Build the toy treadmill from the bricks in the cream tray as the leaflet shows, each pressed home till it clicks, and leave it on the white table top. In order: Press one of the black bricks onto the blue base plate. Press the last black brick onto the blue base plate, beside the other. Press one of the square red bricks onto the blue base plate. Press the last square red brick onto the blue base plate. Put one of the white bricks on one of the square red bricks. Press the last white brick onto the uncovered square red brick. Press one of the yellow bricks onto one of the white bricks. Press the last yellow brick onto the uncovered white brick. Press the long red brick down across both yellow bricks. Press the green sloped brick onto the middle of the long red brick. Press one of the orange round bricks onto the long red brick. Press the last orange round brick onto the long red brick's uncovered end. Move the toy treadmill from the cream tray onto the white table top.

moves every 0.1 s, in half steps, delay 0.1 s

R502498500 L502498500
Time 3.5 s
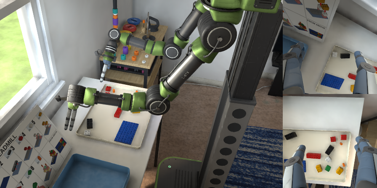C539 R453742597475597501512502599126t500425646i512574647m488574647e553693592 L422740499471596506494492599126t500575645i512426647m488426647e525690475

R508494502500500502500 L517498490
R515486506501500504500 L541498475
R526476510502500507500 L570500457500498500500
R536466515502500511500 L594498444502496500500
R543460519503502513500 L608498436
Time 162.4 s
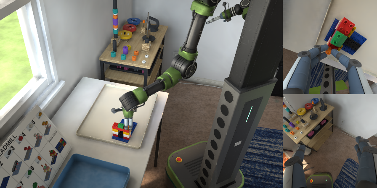C539 R638701706467569565589500545126t500425646i512574647m488574647e674692597 L492764508500600498491502600008t500512646i512488647m488486647e561691543

Lt500491497i500504498m500506498
Lt500494498i500504499m500505499
hold
Li500504498m500505498
Lm500506498
hold
Lt500494498
hold
L502496499i500504499
L502482499i500505499
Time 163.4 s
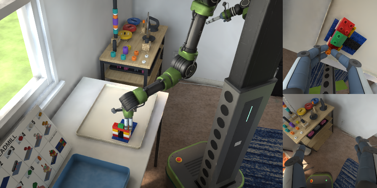C539 R638701706467569565589500545126t500425646i512574647m488574647e674692597 L492764508500600498491502600006t500510645i512488646m488487647e561691543

L500466500t500494497
L482448508500504500500i500505498
L459442515500510500500t500493497m500506498
L428456524500516500500i500506498m500507497
L410482532500520498500i500505498
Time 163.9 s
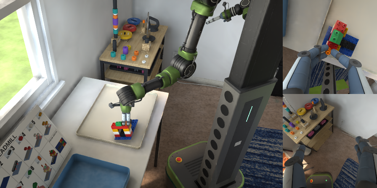C539 R638701706467569565589500545126t500425646i512574647m488574647e674692597 L486754510500600497496503600005t500510645i512489646m488487646e558690542

L415512529500518498500
L437530522500514500500
L466536512500510500500
L488532505
L500520502
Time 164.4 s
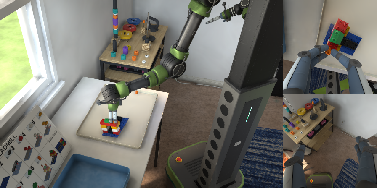C539 R638701705468569565589500545126t500425646i512574647m488574647e674692597 L473760514501600497506503600005t500510645i512489646m488487646e546687539

hold
hold
hold
hold
L500486500500502502500
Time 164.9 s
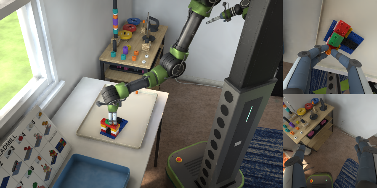C539 R638701706467569565589500545126t500425646i512574647m488574647e674692597 L473761515501600497506503600005t500510645i512489646m488487646e546687539

L495470503
L479460511499508504500
L458458521499512504500
L437474532499516504500
L425494537499516506500
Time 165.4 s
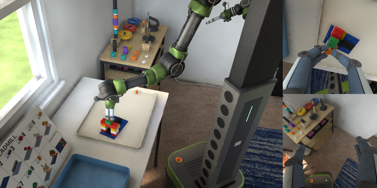C539 R638701706467569565589500545126t500425646i512574647m488574647e674692597 L466754518498600497513504599005t500510645i512489646m488487646e542685539

L435516532499514504500
L454530522499510504500
L479532511
L495528505500504502500
L502516500
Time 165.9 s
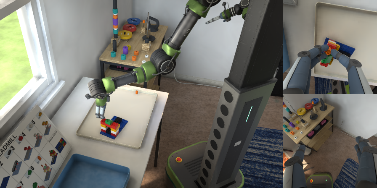C539 R638701706467569565589500545126t500425646i512574647m488574647e674692597 L457760523496600496520505598005t500510645i512489646m488487646e533681538

hold
hold
hold
L502500499
L502502499500500502500
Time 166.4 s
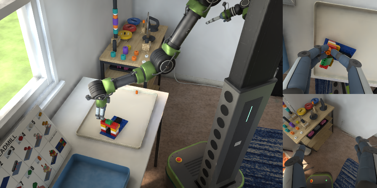C539 R638701706467569565589500545126t500425646i512574647m488574647e674692597 L457761523496600496520505598005t500510645i512489646m488487646e533681538

L502504499
L504504499
L504506499
L502506499
L502506499
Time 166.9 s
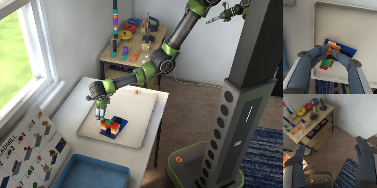C539 R638701706467569565589500545126t500425646i512574647m488574647e674692597 L457763522495600496520505598005t500510645i512489646m488487646e533681538

L502506499
L502508499
L502508499
L502506499
hold
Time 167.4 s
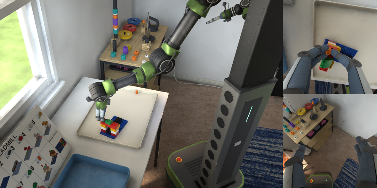C539 R638701706467569565589500545126t500425646i512574647m488574647e674692597 L457764522495600496520505598005t500510645i512489646m488488646e532681537

L502500499
L502498499
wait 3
Lt500495498i500504498m500505498
Lt500498499i500501499m500502499
Lt500501500i500499500m500499500
Lt500502500i500498500m500498500
Lt500503500i500497500m500497500
Lt500504500i500496500m500496500
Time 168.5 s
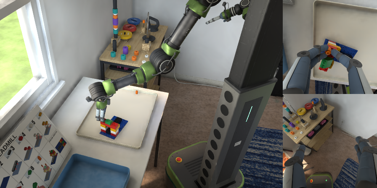C539 R638701706467569565589500545126t500425646i512574647m488574647e674692597 L457764522495600496520505598008t500512645i512487646m488486646e532681537

Lt500510500i500491500m500491500
Lm500493500
Li500495500m500497500
hold
L502494500
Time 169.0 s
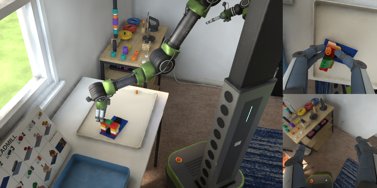C539 R638701706467569565589500545126t500425646i512574647m488574647e674692597 L457764522495600496520505598026t500522645i512479646m488478646e532681537

L502478499
L501460494502500499500
L497456477505500495500
L495464462508500494500
L493488461506500493500
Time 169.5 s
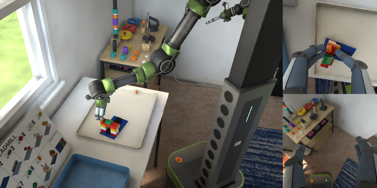C539 R638701706467569565589500545126t500425646i512574647m488574647e674692597 L456758520497600497520503598026t500522645i512479646m488479646e531680536

L494508472505500495500
L499520485
L501522494
L502520499
L504522501
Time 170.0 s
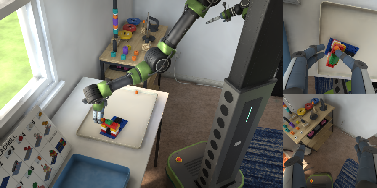C539 R638701705467569565589500545126t500425646i512574647m488574647e674692597 L455760516499600501521499598026t500522645i512479646m488479646e526675532

Lt500500501
Lt500501502
L502510499
L503500497t500502503
L502490499t500502503
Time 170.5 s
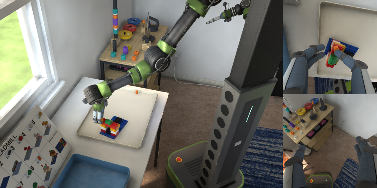C539 R639701706467569565589500545126t500425646i512574647m488574647e674692597 L455760516499600502521499598025t500521645i512479646m488479646e525675532

L504482499t500502502
L504482501
Lt500500499
L504492501
Lt500499499
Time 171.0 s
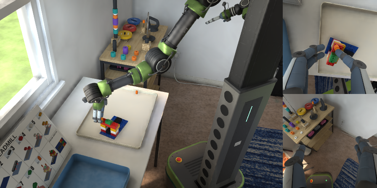C539 R638701706467569565589500545126t500425646i512574647m488574647e674692597 L455757516499600500520500598027t500523646i512479646m488479646e527677533

hold
L502498500t500498500i500502501m500501501
L509498514500502502500t500496499i500501500m500501500
L521498534499506504500t500499499i500502500m500501500
L535500560498514510500i500501500m500501500
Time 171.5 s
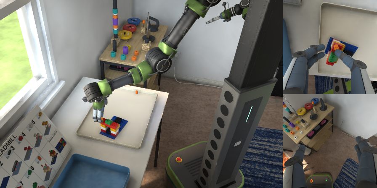C539 R638701705468569565589500545126t500425646i512574647m488574647e674692597 L456757517499600500521500598023t500520646i512480646m488480646e530679534

L546502581497520514500t500501500
L557502598496528516500
L560502607497534514500
L562502610497538514500
L560504609497540512500
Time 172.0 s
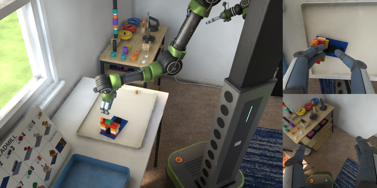C539 R638701706468569565589500545126t500425646i512574647m488574647e674692597 L466758537489599498539506592023t500521645i512480647m488480647e549689547

L559504607498542510500
L557502604498544508500
L556502602498546508500
L556502600499544506500
L554504600500544502500
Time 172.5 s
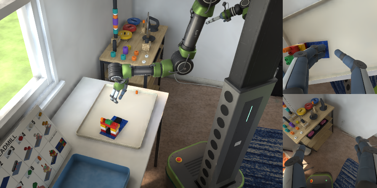C539 R638701706468569565589500545126t500425646i512574647m488574647e674692597 L478759560482598501566512574023t500521645i512480647m488481647e563692554

L554502600498544500500
L554502600499546498500
L556502600497544495500
L555502604498544493500
L557506606496544493500
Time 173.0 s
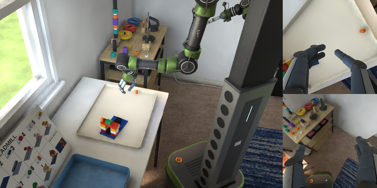C539 R638701706467569565589500545126t500425646i512574647m488574647e674692597 L490759583484599504587512548023t500521645i512480647m488481647e568692556

L556514608496542491500
L553528603495540488500
L545552587493536486500
L533574566493530488500
L520576538494522490500
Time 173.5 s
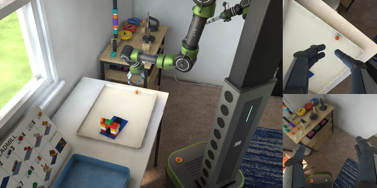C539 R638701706467569565589500545126t500425646i512574647m488574647e674692597 L501766605493600503598507519023t500521645i512480647m488481647e562691562

L509566514496516493500
L503540503497510495500
hold
hold
hold
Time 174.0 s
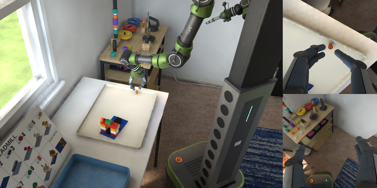C539 R638701706467569565589500545126t500425646i512574647m488574647e674692596 L503777608497600500600503509023t500521645i512480647m488481647e556690565

hold
L502512499
L502526499
L502534499
L502530499
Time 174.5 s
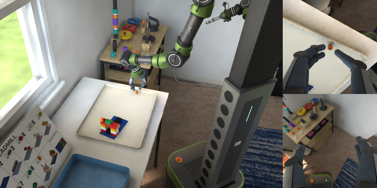C539 R638701706467569565589500545126t500425646i512574647m488574647e674692597 L503780608497600500600503509023t500521645i512480647m488481647e555690566

L502524499
L502518499
hold
L500504498
hold
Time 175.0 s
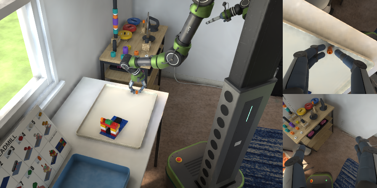C539 R638701706467569565589500545126t500425646i512574647m488574647e674692597 L503784608497600500600503509023t500521645i512480647m488481647e554689567

hold
hold
Lt500496500i500505500m500505500
hold
Lt500496500i500505500m500505500
Lt500496500i500505500m500505500
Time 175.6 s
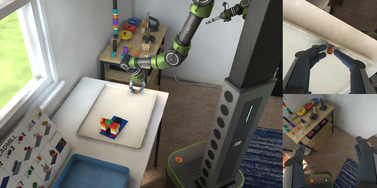C539 R638701706467569565589500545126t500425646i512574647m488574647e674692597 L503784608497600500600503509015t500517645i512485647m488485647e553689567

Lt500496500i500505500m500505500
Lt500496500i500505500m500505500
Lt500496500i500505500m500505500
Lt500501500i500501500m500505500
Lt500498499i500502499m500502499
Lt500494498i500505498m500503498
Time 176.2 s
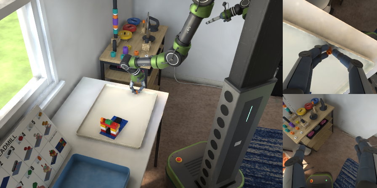C539 R638701706467569565589500545126t500425646i512574647m488574647e674692597 L503784608497600500600503509008t500515646i512489647m488491647e553689567

Lt500491496i500506497m500504497
Lt500493497i500504498m500503498
L502488500t500494498i500505498m500504499
L502472499500498500500i500506498
L496456481500492500500m500504499
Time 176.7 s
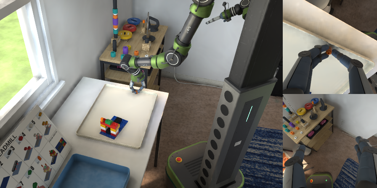C539 R638701706467569565589500545126t500425646i512574647m488574647e674692597 L503783608497600500600503509005t500512645i512489647m488491646e554689567

L486450447500482500500
L476452414500470500500i500507498m500504498
L469458390500460498500t500493497i500507497m500505498
L466464379500450500500i500508497
L463470374500444500500m500505498
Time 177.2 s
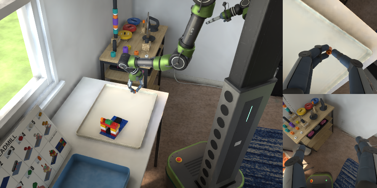C539 R638701706467569565589500545126t500425646i512574647m488574647e674692597 L499774593498600500596502528005t500512645i512490647m488491646e561691559

L465472372498438500500
L463472374498434500500
L465472374498430500500
L465472372498428500500
L465472372498428500500
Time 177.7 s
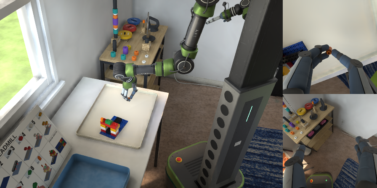C539 R638701706467569565589500545126t500425646i512574647m488574647e674692597 L490768566499600499571501570005t500512645i512490647m488491646e562692554

L463470372498430500500
L463470372498432501500
L463470374498434501500
L465472372498438501500
L465472374498444501500
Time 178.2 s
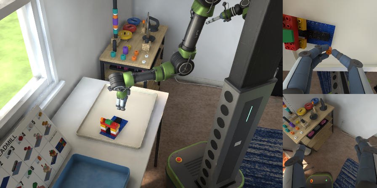C539 R638701706467569565589500545126t500425646i512574647m488574647e674692597 L482761538500600498526502597005t500512645i512490647m488491646e557691548

L467478381498452501500
L470486394500462502500
L478498421500474500500
L487512450498486500500
L495516476498494500500
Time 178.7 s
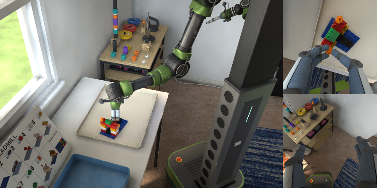C539 R638701705467569565589500545126t500425646i512574647m488574647e674692597 L475759515500600498495502600005t500512645i512490647m488491646e550688540

hold
hold
hold
hold
hold
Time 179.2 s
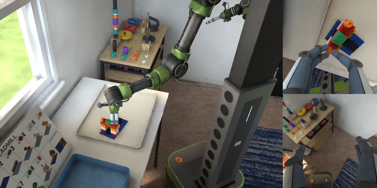C539 R638701706467569565589500545126t500425646i512574647m488574647e674692597 L474761513500600497494503600005t500512645i512490647m488491646e549688539

L502502499495500503500
L502506499491500504500
L504508501491500504500
L502508500
L502506499
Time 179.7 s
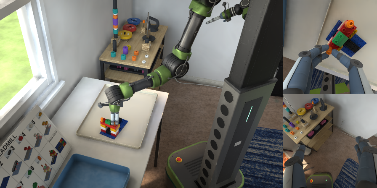C539 R638701706467569565589500545126t500425646i512574647m488574647e674692597 L475762513498600493494507600005t500512645i512490647m488491646e551688541

L502506499
L502508499
L502508499
L502508499
L502510499
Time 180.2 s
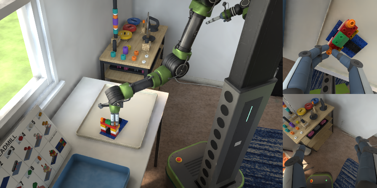C539 R638701706467569565589500545126t500425646i512574647m488574647e674692597 L475763513498600492494507600004t500512645i512490646m488492646e550688541

L500510498
hold
L500502498
L502496499
hold
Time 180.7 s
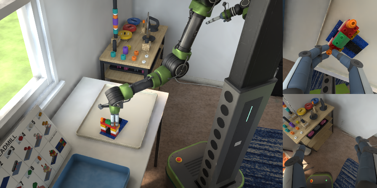C539 R638701706467569565589500545126t500425646i512574647m488574647e674692597 L474764513498600492494507600004t500512645i512490647m488492646e550688541

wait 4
L502496500
Li500508497m500504499
L502496500
hold
hold
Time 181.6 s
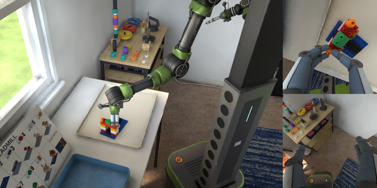C539 R638701706467569565589500545126t500425646i512574647m488574647e674692597 L475764513498600492494507600005t500512645i512490647m488491646e550688541

Lt500497499i500504498m500502499
Lt500499500i500501500m500500499
Lt500502500i500498500m500498500
Lt500503500i500497500m500497500
Lt500504500i500496500m500496500
Lt500508500i500491500m500489500
hold
Lt500504500
